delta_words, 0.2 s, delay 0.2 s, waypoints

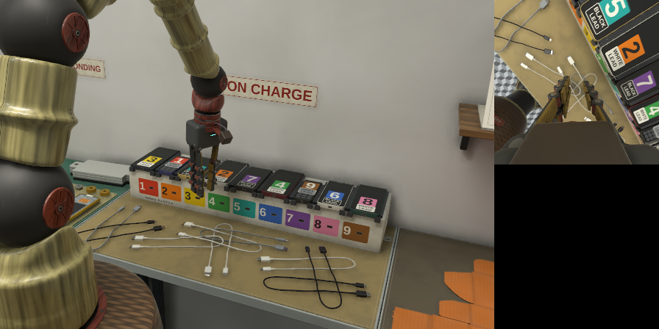R -94 542 1100, -5 100 6, 77 0 64, 28. Base. Camera 682, 1 40 92, 100 -3 0

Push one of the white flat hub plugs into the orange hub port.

R left 20 down 39 away 13 tipaway 1 ccw 19 tipleft 1 B501499500
